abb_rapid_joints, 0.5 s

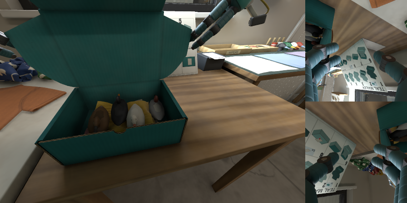R joints 66 86 -49 113 104 -47 -112, 509 -209 192, 33 57 -76, -87 49 -1, 54, tips 0 -37 146, 12 36 147, -12 33 146. L joints 81 92 -69 113 -68 40 61, 509 235 193, 34 -55 -77, 86 51 2, 54, tips 0 37 145, 12 -35 146, -12 -33 146. Torso joints 444. Base. Head -12 38. Camera 189 -18 236, 77 -16 -61, -21 -98 0
T_ROB_R: MoveAbsJ [66.1,85.6,-49.0,113.5,103.7,-47.1,-112.0], vmax, fine, tool0;
T_ROB_R: g_MoveTo 54.1;
T_ROB_R: Set_thumb [0.0,-36.8,145.6];
T_ROB_R: Set_index [11.5,35.8,146.6];
T_ROB_R: Set_middle [-11.5,32.9,146.3];
T_ROB_L: MoveAbsJ [81.1,92.2,-69.5,113.0,-67.5,40.3,60.9], vmax, fine, tool0;
T_ROB_L: g_MoveTo 54.0;
T_ROB_L: Set_thumb [0.0,37.1,145.2];
T_ROB_L: Set_index [11.5,-35.4,146.1];
T_ROB_L: Set_middle [-11.5,-32.7,146.4];
Set_torso [444.0];
Set_base [0.0,0.0,0.0];
Set_head [-12.0,37.9];

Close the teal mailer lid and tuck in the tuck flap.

T_ROB_R: MoveAbsJ [64.2,88.7,-48.8,119.7,100.4,-43.6,-107.9], vmax, fine, tool0;
T_ROB_R: g_MoveTo 57.8;
T_ROB_R: Set_thumb [0.0,-37.1,145.6];
T_ROB_R: Set_index [11.5,35.6,146.8];
T_ROB_R: Set_middle [-11.5,39.3,146.5];
T_ROB_L: MoveAbsJ [80.1,95.3,-69.7,119.2,-70.6,36.8,64.5], vmax, fine, tool0;
T_ROB_L: g_MoveTo 57.5;
T_ROB_L: Set_thumb [0.0,36.6,145.2];
T_ROB_L: Set_index [11.5,-35.7,146.1];
T_ROB_L: Set_middle [-11.5,-40.7,146.8];
